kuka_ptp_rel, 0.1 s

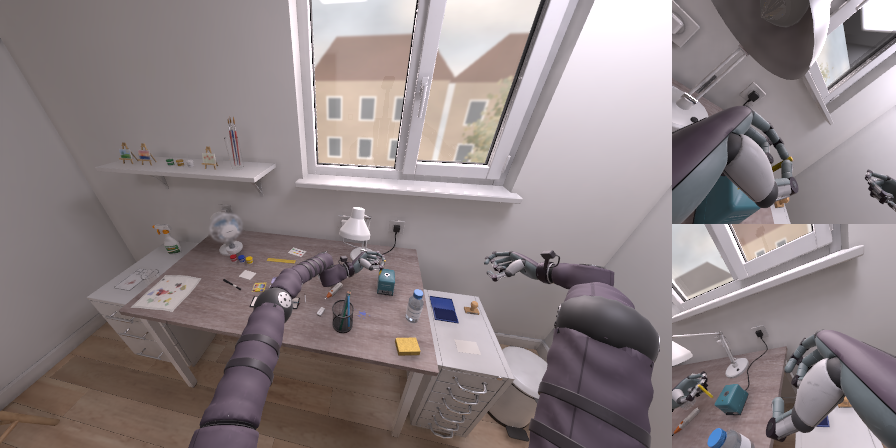R joints 7 46 -43 75 -93 -69 128, 739 -382 272, 14 81 -57, 98 -17 0, 22, tips 15 15 122, 15 69 123, 7 35 80, -9 32 70, -22 32 63. L joints 11 81 23 39 71 47 -38, 816 -56 182, -3 -100 2, -100 3 -7, 0, tips 17 -32 121, 18 -49 123, 7 -37 68, -9 -35 59, -22 -35 53. Torso joints 496. Camera 63 16 814, 84 16 -52, 19 -98 0

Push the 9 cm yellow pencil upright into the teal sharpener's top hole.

R: GRIP(22.8)
L: PTP_REL {A1 -0.79, A2 1.26, A3 0.10, A4 -2.20, A5 -0.04, A6 -0.33, A7 1.71}
L: GRIP(0.5)
